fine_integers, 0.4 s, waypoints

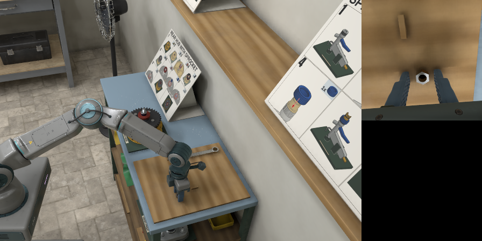R 709 37 853, 1 -1 -100, 31 -95 1, 37. Base. Camera 639 -905 2067, 5 75 -66, 100 -3 4
70894,3708,85309,30964,4857,209,3716,0,0,0

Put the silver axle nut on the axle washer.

70849,3717,85301,30890,4849,296,16,-1,6,-2
